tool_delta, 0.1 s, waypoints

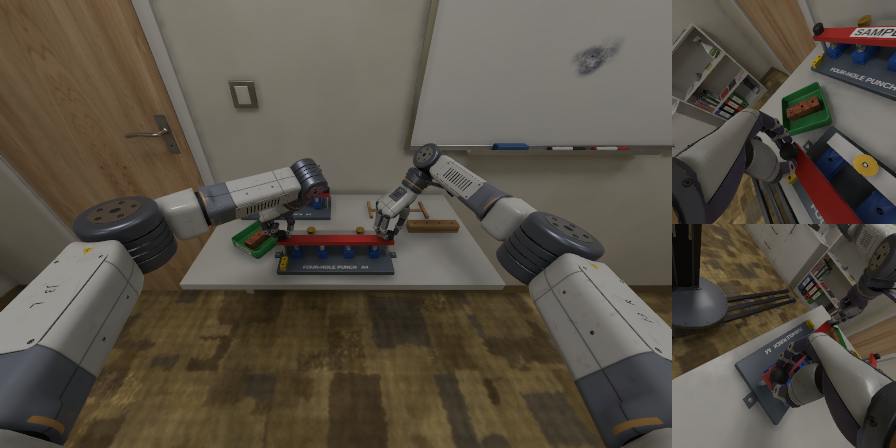R 157 435 511, -1 100 0, -91 0 -42, 22, tips 15 27 125, 24 65 125, 6 64 126, -10 40 66, -21 39 59. L -160 436 511, 0 100 0, 96 0 -27, 23, tips 15 -27 124, 24 -65 125, 7 -64 125, -10 -40 66, -21 -39 60. Base. Head 0 38. Camera 530, 0 62 79, 100 0 0

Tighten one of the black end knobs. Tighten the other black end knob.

R501499499501501501482t503528490i498487496m499487494r500500497l501500497 L501500500500500500482t502476491i498512496m499510495r500500497l500500498 B500500500 E498500
